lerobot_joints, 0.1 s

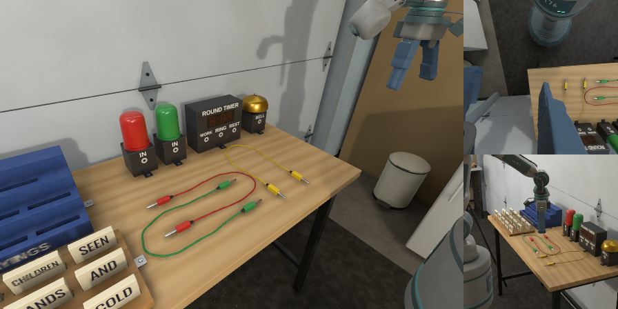R joints -2 4 120 0 55 2, 432 16 311, 0 0 -100, 0 100 0, 90. Torso joints 213. Base. Camera 0 592 471, 79 -28 -55, -31 -95 4
{"j1.pos": -2.3, "j2.pos": 4.3, "j3.pos": 120.4, "j4.pos": 0.0, "j5.pos": 55.4, "j6.pos": 2.3, "grip.pos": 100, "t1.pos": 212.6, "forward.pos": 0.0, "left.pos": 0.0, "turn_left.pos": 0.0}

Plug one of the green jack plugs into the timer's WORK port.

{"j1.pos": -2.3, "j2.pos": 4.1, "j3.pos": 120.2, "j4.pos": 0.0, "j5.pos": 55.7, "j6.pos": 2.3, "grip.pos": 100, "t1.pos": 188.5, "forward.pos": 0.0, "left.pos": 0.0, "turn_left.pos": 0.0}
